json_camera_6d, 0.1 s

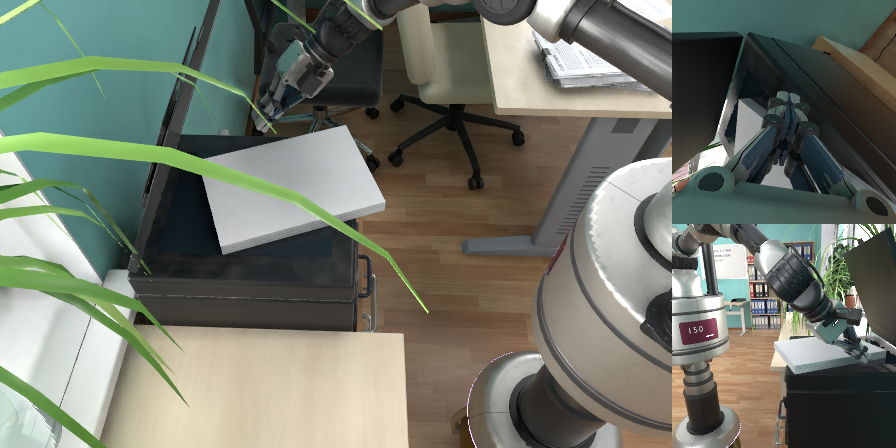R -142 -208 1036, -67 61 43, 67 24 70, 0. Camera 1061, 0 -60 -80
{"arm": {"position": [-0.142, -0.208, 1.036], "rotation": [-0.322, -0.754, 0.572, 0.672, 0.244, 0.700], "gripper": 0.000}}

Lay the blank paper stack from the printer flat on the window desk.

{"arm": {"position": [-0.152, -0.184, 1.042], "rotation": [-0.319, -0.757, 0.570, 0.669, 0.246, 0.701], "gripper": 0.000}}
